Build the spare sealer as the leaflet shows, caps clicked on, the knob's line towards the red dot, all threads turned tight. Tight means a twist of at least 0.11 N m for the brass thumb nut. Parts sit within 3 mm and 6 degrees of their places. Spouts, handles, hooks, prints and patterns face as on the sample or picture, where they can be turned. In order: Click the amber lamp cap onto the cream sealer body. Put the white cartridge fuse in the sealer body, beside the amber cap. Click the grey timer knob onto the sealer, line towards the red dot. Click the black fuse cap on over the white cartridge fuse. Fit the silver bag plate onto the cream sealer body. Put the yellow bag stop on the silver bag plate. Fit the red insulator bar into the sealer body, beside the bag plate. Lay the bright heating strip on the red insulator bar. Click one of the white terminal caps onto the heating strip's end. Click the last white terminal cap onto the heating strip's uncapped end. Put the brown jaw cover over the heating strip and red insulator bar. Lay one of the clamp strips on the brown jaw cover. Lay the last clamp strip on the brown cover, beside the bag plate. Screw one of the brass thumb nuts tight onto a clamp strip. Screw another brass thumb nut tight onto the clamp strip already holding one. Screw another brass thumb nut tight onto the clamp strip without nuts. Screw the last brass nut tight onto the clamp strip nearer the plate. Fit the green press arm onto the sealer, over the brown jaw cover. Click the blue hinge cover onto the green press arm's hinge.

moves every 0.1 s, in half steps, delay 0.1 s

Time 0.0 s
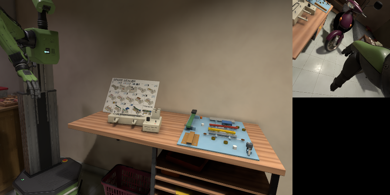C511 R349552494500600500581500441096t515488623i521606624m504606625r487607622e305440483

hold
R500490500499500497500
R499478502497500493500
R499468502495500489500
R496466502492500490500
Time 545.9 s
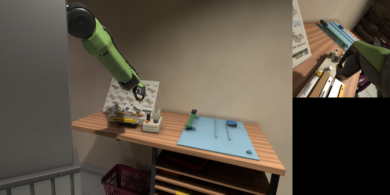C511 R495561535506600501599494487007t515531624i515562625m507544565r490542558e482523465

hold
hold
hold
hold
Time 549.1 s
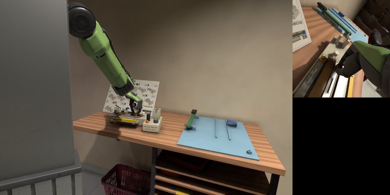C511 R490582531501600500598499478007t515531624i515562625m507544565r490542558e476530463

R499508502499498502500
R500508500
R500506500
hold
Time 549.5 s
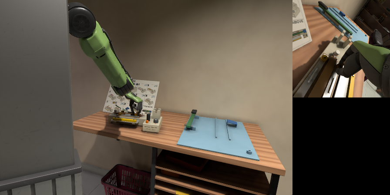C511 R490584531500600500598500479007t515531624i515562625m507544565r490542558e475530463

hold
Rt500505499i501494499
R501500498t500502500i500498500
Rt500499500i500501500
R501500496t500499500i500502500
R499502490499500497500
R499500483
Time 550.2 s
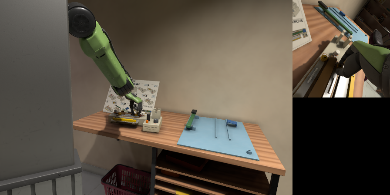C511 R490584531500600500598500479009t515530624i515564626m507544565r490542558e476530462

R510500481499502494500
R522498488499502494500
R514500507500500500500
R502500526501500506500t501503499
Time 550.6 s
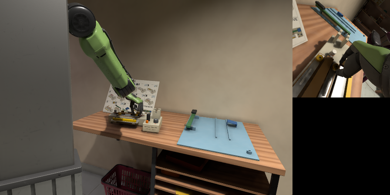C511 R492584527503600499598497479013t514527625i515565626m507544565r490542558e478531460

R502500530501500506500t503505499
R502500526502500504500t507506499
R486500522503500507500t508508499
R466500516503500507500t506509498
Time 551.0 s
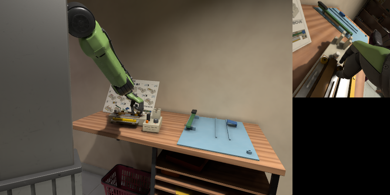C511 R492584532500600500598500479015t512524625i515565626m507544565r490542558e476529464

R472500496501500503500t502504499m500500502r500500501
R490498475499500497500t499500500
R490500465499500494500t498498501i500495499m500500501
R484500466498500496500t498497501i500494498
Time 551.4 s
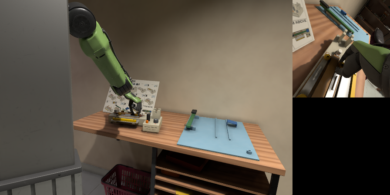C511 R489584532499600500598501479009t517532623i515570626m507544566r490542559e474530463

R510500478497500493500i500493498
R543500492497500493500t499499500i500495498
R539500514i500499500m500500502r500499502
R511500527501500503500t500499500i500501501m500499503r500499504
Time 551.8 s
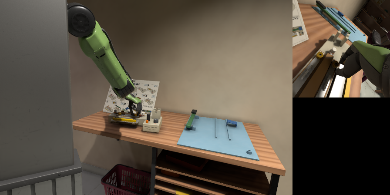C511 R491584527503600499598497479009t516529624i515563624m507544566r490542559e477531460

R500500529503500507500i500502501m500499503r500499504
R501500527t507504500m500500502
R486500522503500507500t507506500m500500502
R466500516503500507500t505507499
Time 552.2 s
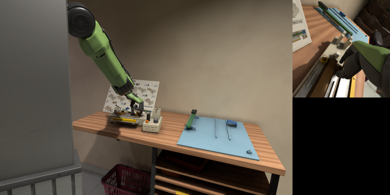C511 R492584532500600500598500479015t513524625i515565625m507543569r490541563e475529464

R471500493501500503500t502503500m500500502
R489496476501500496500
R490500465t500499500
R484500466498500496500t498498500i499494499
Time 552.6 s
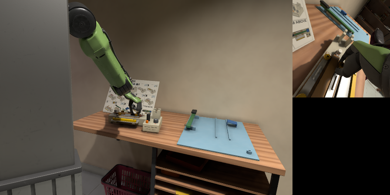C511 R489584532499600500598501479011t517530624i516570626m507543571r490541563e474530463

R511500476496502495500i500493499
R543500492497502493500i500494499
R537500513i500499500m499501501r500500501
R511500527501500503500i500501500m499501502r500500502
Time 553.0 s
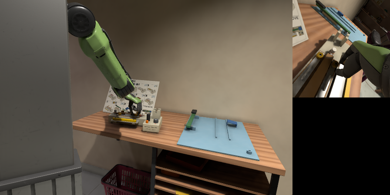C511 R491584527503600499598497479009t515529624i515564625m507543572r490541563e477531460

R502500530501500506500i500502500
R502500526502500504500t506505500m500500501
R484500521504500505500t507506499
R465500513503500507500t505507499
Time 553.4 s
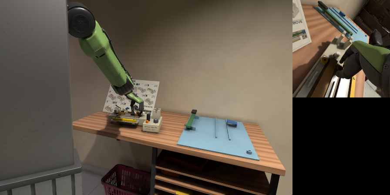C511 R492584532500600499598500479015t513524625i515565625m506544573r490541565e475529464

R470500495501500503500t502502500
R491498477499500497500t501500500
R490500465499500494500t499499500
R485500464498500496500t498498500i499494499
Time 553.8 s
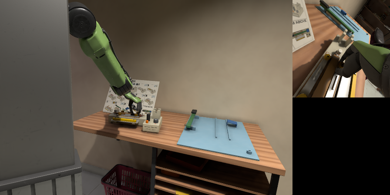C511 R489584532499600500598502479012t517530624i515570626m506543573r490541565e474530463

R511500476497500493500i500493499
R542500491497500493500
R537500513i500499500m500500501
R511500527499500504500i500501500r500500501
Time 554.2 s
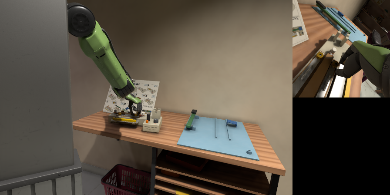C511 R491584527503600499598497479010t515528624i515564625m506543573r490541565e477531460

R502500530501500506500t503503500
R500500526502500504500t506505500i500501500
R484500521504500505500t507506500
R465500513503500507500t505507499
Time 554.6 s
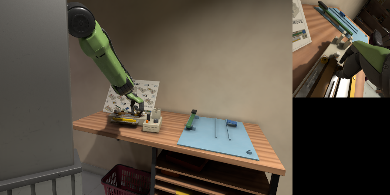C511 R492584532500600499598500479015t513524625i515565625m506543574r490541566e475529464

R473500494501500503500t501502500
R491498477499500497500
R490500465499500494500t499498500
R484500466i500494499
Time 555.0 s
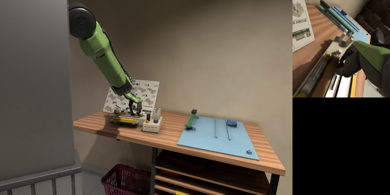C511 R489584532499600500598502479012t516530624i515570626m506543574r490541566e474530463

R511498476497502493500t499499500i500493499
R542498491496502492500i500494499
R537500513498500496500i499499500
R511502527502500504500i500501500
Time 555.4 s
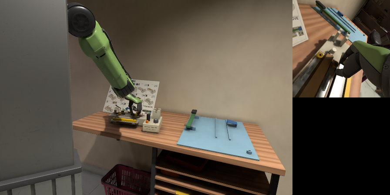C511 R491584527503600499598497479010t516529624i515564625m506543574r490541566e477531460

R502500530i500502500
R502500526502500504500t506504500
R484500521501500506500t506506499
R465500513502500508500
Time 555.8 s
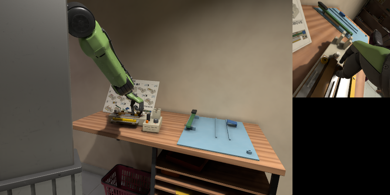C511 R492584532500600500598500479015t513524625i515565625m506543574r490541566e476529464

R470500495501500503500
R491498477501500496500t501500500
R490500465499500494500t499499500i500495499
R485500464498500496500t499498500
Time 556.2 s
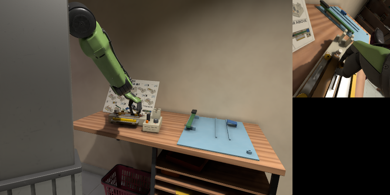C511 R488584532499600501598502479012t517530624i515570626m506543574r490541566e474530463

R511500476497500493500i500493499
R542500491497500493500i500494499
R537500513i499499500
R511500527501500503500i500501500
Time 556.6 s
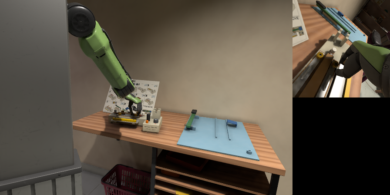C511 R491584527503600499598497479010t516528624i515564625m506543574r490541566e477531460

R502500530501500506500t502503500
R501500527502500504500t505505500
R484500521503500507500t505506500
R465500513503500507500t504507500
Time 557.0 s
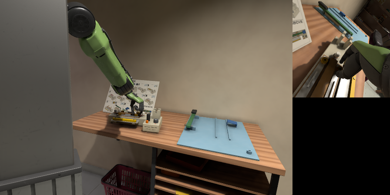C511 R492584532500600499598500479014t513524625i515564625m506543574r490541566e475529464

R471500493501500503500t501502500
R489498476501500496500
R490500465t499498500
R483500465498500496500i499494499
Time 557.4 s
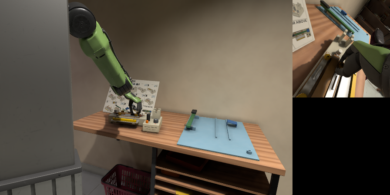C511 R488584532499600500598502479012t516530624i516570626m506543574r490541566e474530463

R494500477498500496500i499493499
R515500491498502496500i500494499
R522500500i500499500
Ri500501500
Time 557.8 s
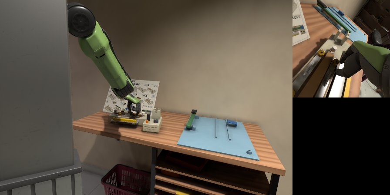C511 R488584527501600499598498479010t515529624i515564625m506543574r490541566e476532460

hold
hold
hold
hold
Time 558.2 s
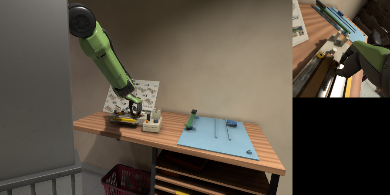C511 R490584527502600499598498479010t515529624i515565625m506543574r490541566e476531460

R516502498499500497500
R529502500
R518500512500500500500
R501498527502500504500
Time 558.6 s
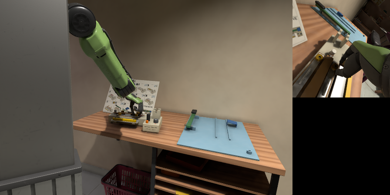C511 R492585527503600498598496479012t514527625i515565625m506543574r490541566e478531460

R499500531503500507500
R501500527t507505499
R484500521503500507500
R465500513503500507500t505507499
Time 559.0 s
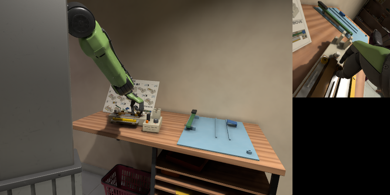C511 R492584532500600499598500479015t513524625i515565625m506543574r490541566e475529464

R470500495t502503500
R491498477501500496500
R490500465t500499500
R485500464498500496500t498498500i499494499
